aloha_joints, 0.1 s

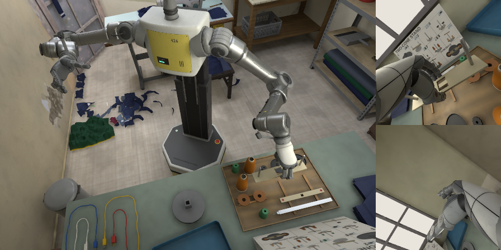R joints 26 79 -3 126 -104 22 -66, 533 -181 607, 23 97 8, 97 -22 -5, 104, tips 9 -10 133, 25 112 135, 7 113 135, -11 113 131. L joints -17 51 14 120 25 -78 44, 424 632 166, -2 8 -100, -81 -58 -3, 40, tips 14 -23 134, 26 -79 136, 7 -80 135, -11 -47 60. Torso joints 825. Base. Camera 965 495 1104, -54 -29 -79, -37 92 -9
[-0.301, 0.891, 0.248, 2.089, 0.436, -1.353, 0.772, 0.39, 0.014, -0.023, 0.134, 0.026, -0.079, 0.136, 0.007, -0.080, 0.135, -0.011, -0.047, 0.060, 0.459, 1.381, -0.056, 2.192, -1.818, 0.387, -1.156, 1.00, 0.009, -0.010, 0.133, 0.025, 0.112, 0.135, 0.007, 0.113, 0.135, -0.011, 0.113, 0.131, 0.825, 0.000, 0.000, 0.000]

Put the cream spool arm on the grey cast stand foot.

[-0.184, 0.869, 0.125, 2.127, 0.363, -1.459, 0.851, 0.25, 0.017, -0.049, 0.127, 0.025, -0.065, 0.132, 0.007, -0.067, 0.131, -0.012, -0.047, 0.060, 0.456, 1.382, -0.054, 2.193, -1.816, 0.386, -1.157, 1.00, 0.009, -0.010, 0.133, 0.025, 0.112, 0.135, 0.007, 0.113, 0.135, -0.011, 0.113, 0.131, 0.825, 0.000, 0.000, 0.000]
